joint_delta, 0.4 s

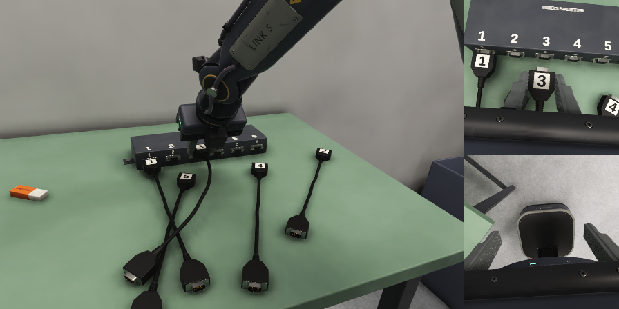R joints -38 33 -1 76 -15 84 40, 445 5 222, 0 0 -100, 0 -100 0, 110. L joints 54 18 -9 96 26 14 -44, 347 685 64, 44 43 -79, 70 -71 0, 33. Torso joints 423. Camera -190 401 346, 83 34 -44, 40 -92 5

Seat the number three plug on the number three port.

R500499500501500499500500 L554541564507534451454489
